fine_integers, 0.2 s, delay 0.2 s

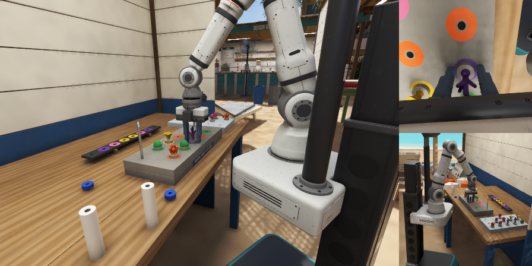R 323 237 62, 0 0 -100, -87 -50 0, 38. Base. Camera -263 633 314, 77 -56 -31, -59 -80 -2
32327,23651,6231,-27182,15674,15,3753,0,0,0

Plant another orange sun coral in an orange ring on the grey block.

32324,23649,6748,-27188,15681,30,4294,-25,1,4
